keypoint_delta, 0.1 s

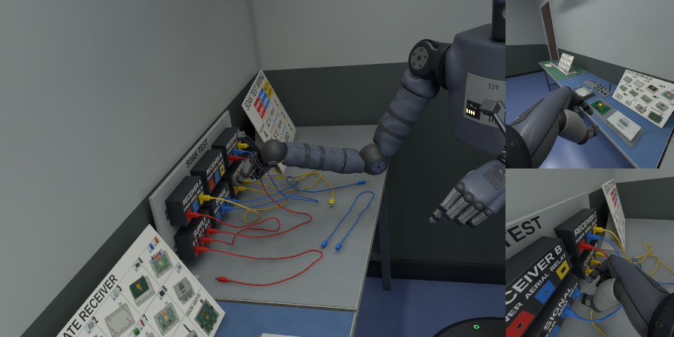R -166 819 1654, -66 74 10, 17 2 98, 11, tips 15 28 125, 15 65 125, 7 43 74, -10 40 66, -22 39 59. L 251 569 902, -61 75 27, 60 21 78, 11, tips 15 -28 124, 15 -65 126, 6 -43 74, -10 -40 66, -22 -39 59. Base. Camera 953, -6 43 90, 99 15 0

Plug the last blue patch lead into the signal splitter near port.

R523464503504500477494500469t500500500i500500500m500500500r500500500l500500500 L500500500502501504497499497t500500500i500500500m500500500r500500500l500500500 B500500500
